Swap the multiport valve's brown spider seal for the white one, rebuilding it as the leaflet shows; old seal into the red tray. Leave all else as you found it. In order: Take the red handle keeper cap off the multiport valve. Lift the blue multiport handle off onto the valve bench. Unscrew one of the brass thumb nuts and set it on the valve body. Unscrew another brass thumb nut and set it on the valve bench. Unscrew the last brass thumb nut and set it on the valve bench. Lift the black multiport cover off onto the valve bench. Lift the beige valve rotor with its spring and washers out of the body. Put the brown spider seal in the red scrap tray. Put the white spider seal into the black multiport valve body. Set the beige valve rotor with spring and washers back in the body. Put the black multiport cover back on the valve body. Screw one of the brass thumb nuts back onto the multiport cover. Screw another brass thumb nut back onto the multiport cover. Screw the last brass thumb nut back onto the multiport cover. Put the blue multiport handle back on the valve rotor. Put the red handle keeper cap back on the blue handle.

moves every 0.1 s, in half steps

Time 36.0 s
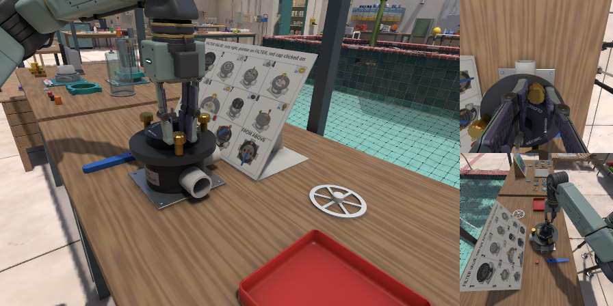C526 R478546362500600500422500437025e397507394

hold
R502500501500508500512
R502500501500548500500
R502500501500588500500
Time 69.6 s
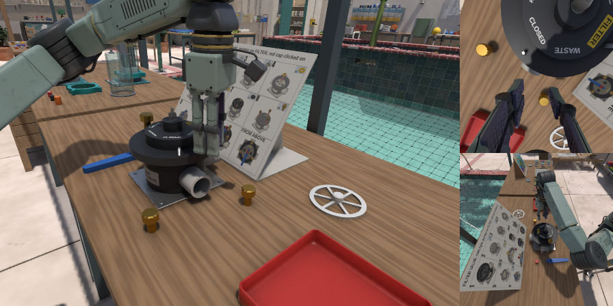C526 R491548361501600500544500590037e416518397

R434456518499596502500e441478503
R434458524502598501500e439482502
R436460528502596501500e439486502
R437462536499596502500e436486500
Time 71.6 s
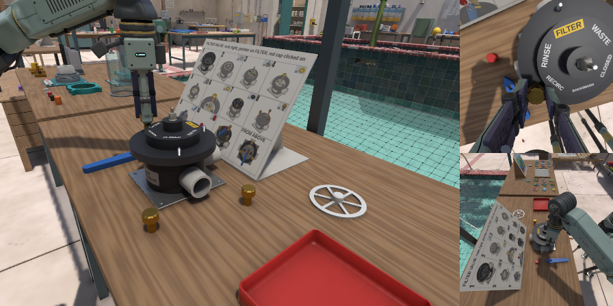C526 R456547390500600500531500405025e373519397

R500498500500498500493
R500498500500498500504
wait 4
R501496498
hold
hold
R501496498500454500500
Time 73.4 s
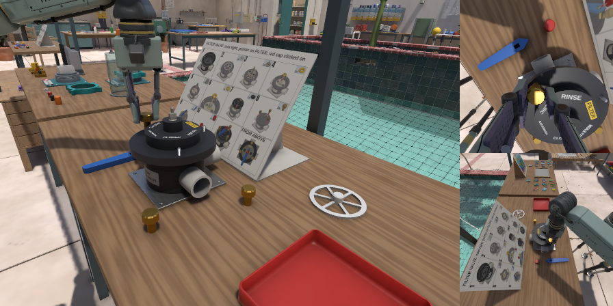C526 R456547390500600501594500533025e369510392

R503496497500388500500e503498500
R503496497498388499500e501496498
R503496497498388499500e500496497
R503496497498390499500e500496497
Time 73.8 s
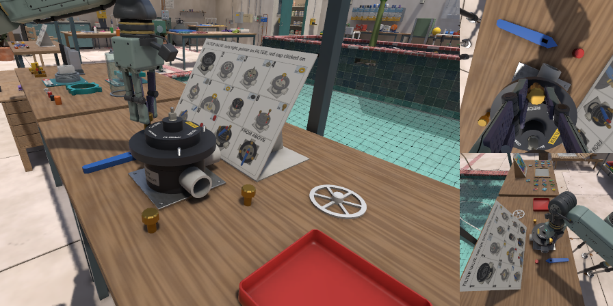C526 R456547390500600500538500593025e369509391

R503496497501390498500e502502501
R504496498501390498500e503506505
R504496498501388498500e502502501
R504496498500390497500e500500500
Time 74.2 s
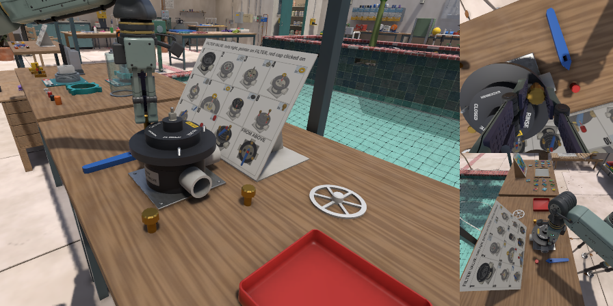C526 R456547390499600500457499590025e369509392

R503496500501388498500e500504503
R503496500501390498500e502506504
R503496500501388498500e498494496
R503496500501390498500e499492494
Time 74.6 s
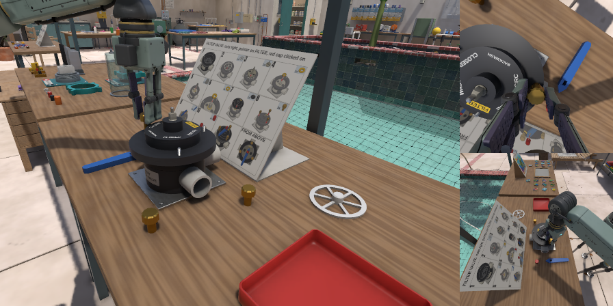C526 R456547389500600500404500529025e369509392

R503496500501388498500e501498498
R503496500501388498500e500498500
R503496500501388498500e500498500
R503496500500388500500e503504503
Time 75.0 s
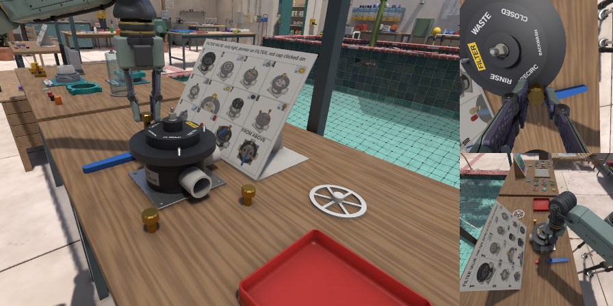C526 R456547389500600500415500447025e369509391

R502496501500398500500e502502501
R500496500500436500500e500500500
hold
R500496500500496500500
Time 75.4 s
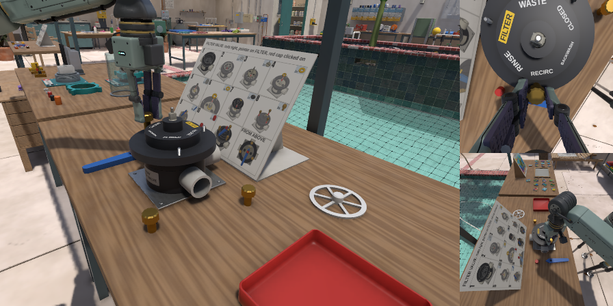C526 R456547389500600500450500413025e369509392

hold
hold
R500496500500546500512
R500496500500594500500
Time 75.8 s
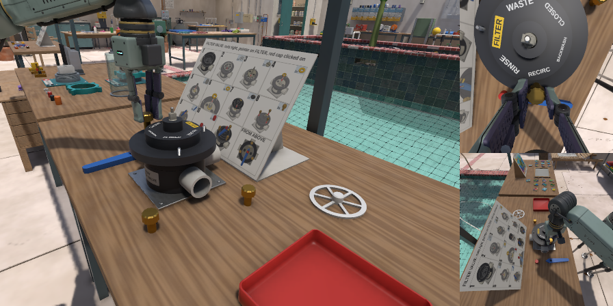C526 R456546389500600500431500428027e370511393

R500496500500610500500e515538523
R501502498500608500500e511526514
R501502498500608500500e503508505
R500500500500610500500e498496499
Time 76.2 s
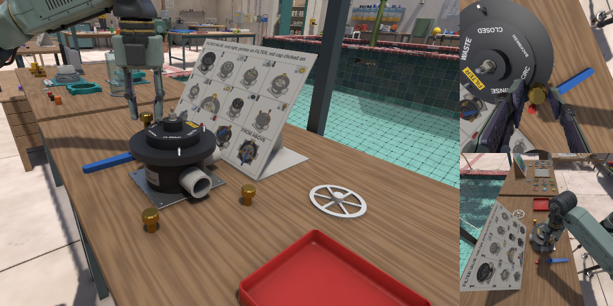C526 R456546389500600500400500502037e372517396

R500500500500612500500e502502501
R500500500500610500500e502502501
R500500500500608500500e497496497
R500500500500610500500e497496497
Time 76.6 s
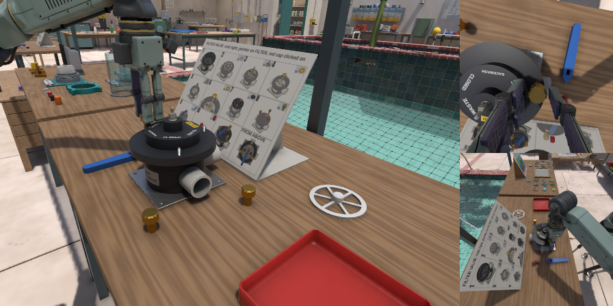C526 R456546389500600500434500575037e372517396

R500500500500612500500e500500500
R500500500500612500500e500500500
R500500500500610500500e500502500
R500500500500610500500e500502500
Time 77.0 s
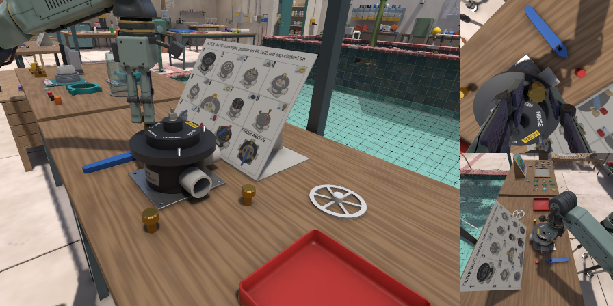C526 R456546389500600500512500599037e372517396

R500500500500612500500e502502501
R500500500500608500500e500504503
R500500500500608500500e500500500
R500500500500610500500e498492496
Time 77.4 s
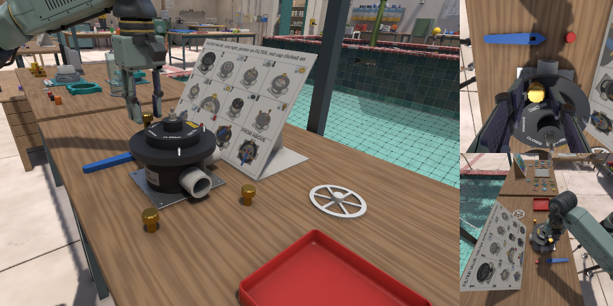C526 R456546389500600500581500559037e372517396

R500500500500612500500e500500500
R500500500500612500500e503504503
R500500500500610500500e498498499
R500500500500610500500e497490495
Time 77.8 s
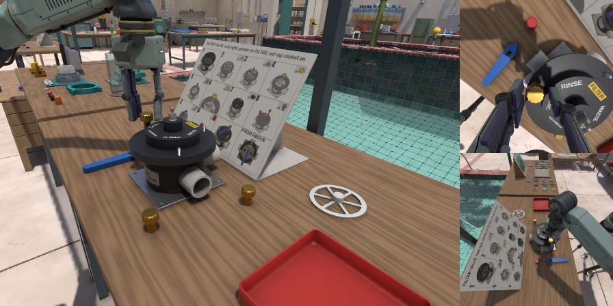C526 R456546389500600500598500479037e372517396

R500500500500612500500e502502501
R500500500500610500500e503504503
R500500500500612500500e505506504
R500500500500604500483e502502501
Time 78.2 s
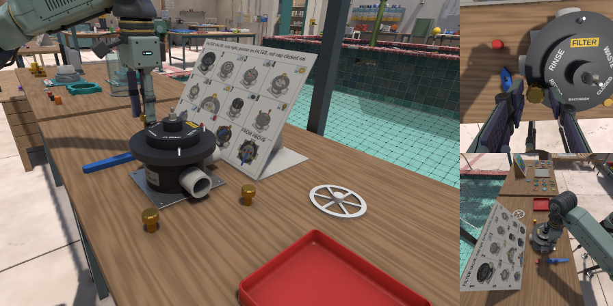C526 R456546389500600500550500413037e372517396

R500500500500566500500
R500500500500518500500
R500500500500460500500e490476487
R501500498500412500500
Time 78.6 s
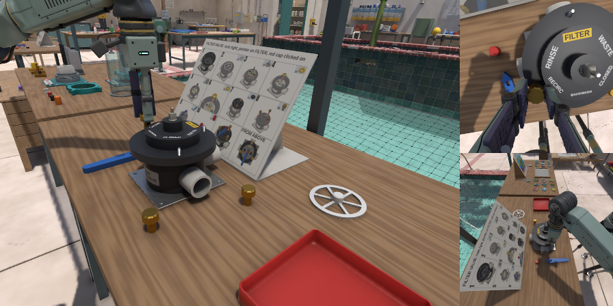C526 R456546390500600500545500411025e371516396

R500500500500392500500
R501500498500388500493e491472482
R501500498500390500504e498490493
R501500498500388500500e500494497
